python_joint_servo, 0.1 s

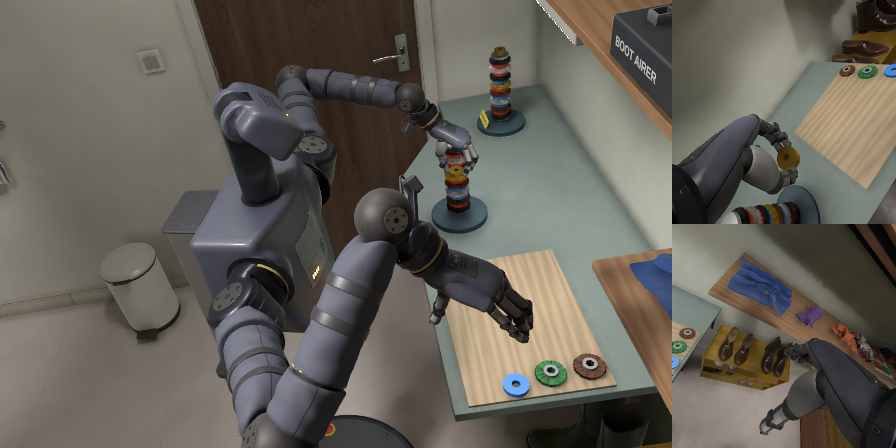R joints 113 60 -64 109 -92 106 -133, 460 -280 580, 0 0 -100, 100 0 0, 96, tips 15 -12 123, 21 106 124, 4 106 125, -13 107 122, -28 104 102. L joints 73 115 -77 127 91 -46 6, 362 458 310, 1 0 -100, -99 13 -1, 30, tips 15 -23 124, 24 -69 125, 6 -69 125, -10 -43 56, -22 -42 51. Torso joints 799. Camera 511 -873 1256, -28 73 -62, 96 21 -18
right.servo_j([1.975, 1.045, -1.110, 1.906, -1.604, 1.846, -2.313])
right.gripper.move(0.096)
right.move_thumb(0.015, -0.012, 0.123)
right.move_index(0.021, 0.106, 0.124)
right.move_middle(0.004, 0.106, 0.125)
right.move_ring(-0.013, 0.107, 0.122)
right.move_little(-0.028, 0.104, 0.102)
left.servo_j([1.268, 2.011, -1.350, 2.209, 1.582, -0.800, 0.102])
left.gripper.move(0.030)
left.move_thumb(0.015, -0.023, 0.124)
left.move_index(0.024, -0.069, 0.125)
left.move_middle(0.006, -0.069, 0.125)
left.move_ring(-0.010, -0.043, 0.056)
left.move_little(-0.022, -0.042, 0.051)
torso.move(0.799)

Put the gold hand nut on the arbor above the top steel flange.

right.servo_j([1.975, 1.044, -1.110, 1.905, -1.605, 1.847, -2.313])
left.servo_j([1.255, 2.052, -1.318, 2.111, 1.608, -0.833, 0.117])
left.gripper.move(0.015)
left.move_thumb(0.017, -0.040, 0.120)
left.move_index(0.023, -0.059, 0.123)
left.move_middle(0.006, -0.060, 0.122)
left.move_little(-0.021, -0.041, 0.052)
